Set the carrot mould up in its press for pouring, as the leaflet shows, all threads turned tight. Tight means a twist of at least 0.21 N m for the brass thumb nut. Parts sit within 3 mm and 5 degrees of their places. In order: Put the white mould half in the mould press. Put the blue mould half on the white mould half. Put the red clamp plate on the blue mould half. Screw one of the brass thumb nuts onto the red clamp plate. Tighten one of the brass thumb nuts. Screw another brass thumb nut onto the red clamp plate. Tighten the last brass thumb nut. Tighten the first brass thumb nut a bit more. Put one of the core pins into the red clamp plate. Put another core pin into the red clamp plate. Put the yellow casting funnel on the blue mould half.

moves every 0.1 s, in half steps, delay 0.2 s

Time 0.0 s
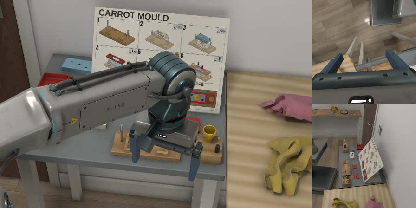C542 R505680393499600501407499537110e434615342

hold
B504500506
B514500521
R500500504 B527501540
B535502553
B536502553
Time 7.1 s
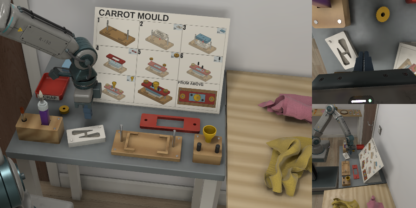C542 R453741491500600500504500600018e393629453

R498494460500474500500e507478469
R497500470500480500500e502486478
R494502480498486500500e502490484
R497502488e501494492
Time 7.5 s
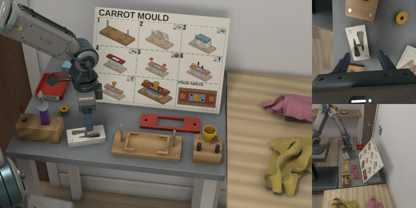C542 R454736480500600500482500598070e397621443

hold
R500500500
hold
hold
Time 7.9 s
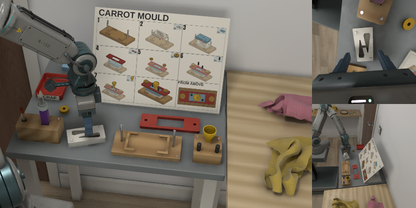C542 R454736478500600500478500597070e397620442

R498500500498500504500
R498502500497500510500
R496504498498500516500
R494506497496502520500
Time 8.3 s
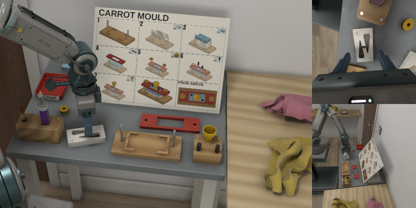C542 R453736478496600499478501597070e398621443

R492512497496502520500
R492520499496500519500
R490530499497500512500
R490538497497500508500
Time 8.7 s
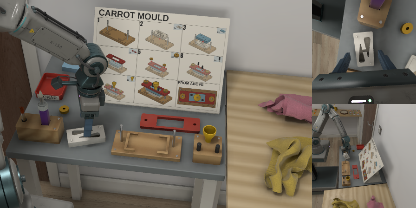C542 R452738478483599496479500598070e403622447

R490540497
R492536497500500502500
R494526499
R496516500
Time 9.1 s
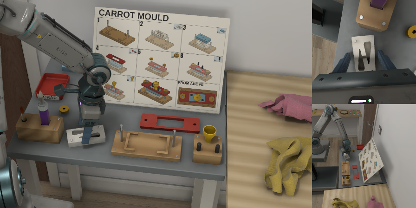C542 R450746477478597495479500598070e406626453

R498508500
hold
hold
R500500500500500500460
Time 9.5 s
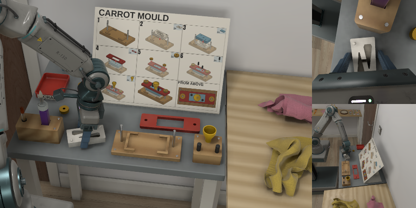C542 R449749477478597495479500598070e407628455

R500500500500500500460
R500500500500500500460
R500498500500500500490
R500498500500500500490
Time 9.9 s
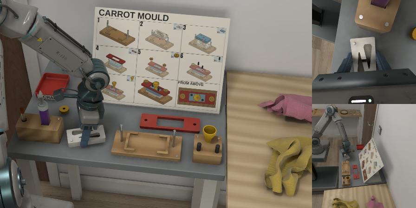C542 R449749477478597495479500598056e407628455

R500500500500500500490
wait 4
R502478500e491490489
R506452497500502500500e489478471
R518428494500506500500e495468454
R531416491500512500500e503464449
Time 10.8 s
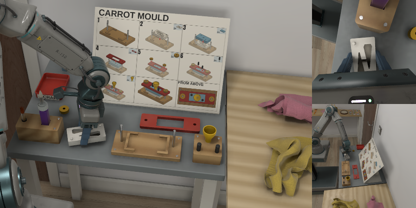C542 R449746477478597495479500598056e406627454

R551414487500516500500e512470459
R565422486500516500500
R583442486498516500500
R597460486498516498500
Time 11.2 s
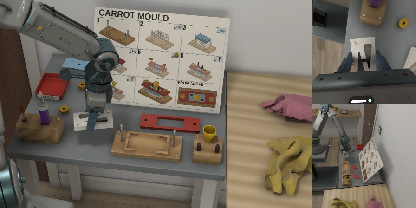C542 R457729475478597498488500599056e406620445

R605482490498516498500
R603500490500514500500e561534548
R594520491500514500500e561540550
R579534490500514500500e559540544
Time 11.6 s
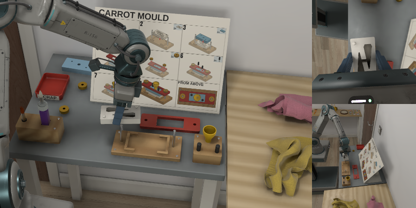C542 R481722472477597499501501600056e419623450

R556550492502512498500e550538537
R534562495502510498500
R514558497500508500500
R506544497
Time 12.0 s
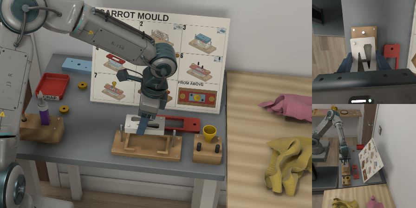C542 R494732470478597502510500599056e430632459

R502522498
hold
hold
hold
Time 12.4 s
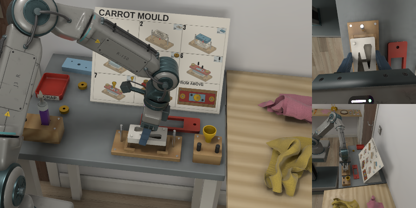C542 R494738470477597502512500599056e433634461

hold
R500512502502502500500
R500526502502504500500
R500528502
R500520502
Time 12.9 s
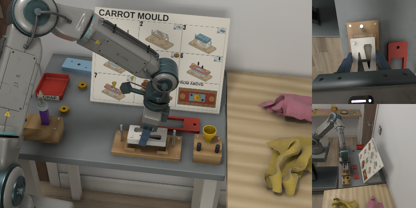C542 R494741470477597503513500599056e434635462

R500512500
R500510500
R500508500
R500508500
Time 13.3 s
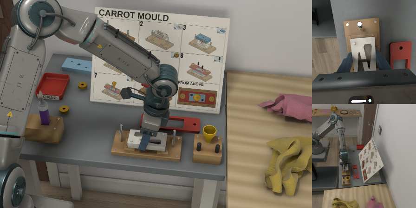C542 R495744470477597504514500599056e435637463

hold
hold
R500502500500500500510
hold
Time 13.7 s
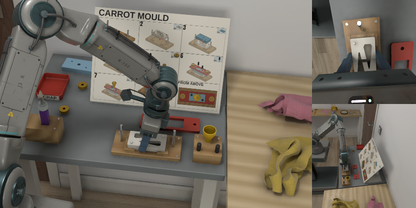C542 R494746470477597503514500599056e435638463

hold
hold
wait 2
R500480500
R498460500e483484490
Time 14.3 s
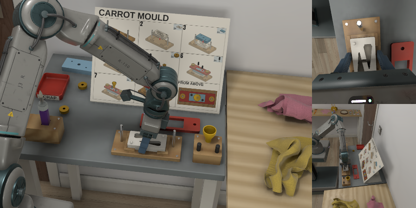C542 R494746470477597503514500599066e436638463

R489444507500500498500
R478440518500500496500
R459438532499500494500
R440444544499500494500
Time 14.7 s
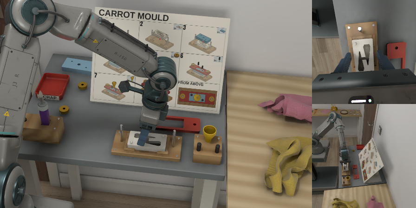C542 R492735472479598503514499599066e429632460

R425456556499500494500
R422468560499498494500e426484483
R420478564499498494500
R416486567500498496504
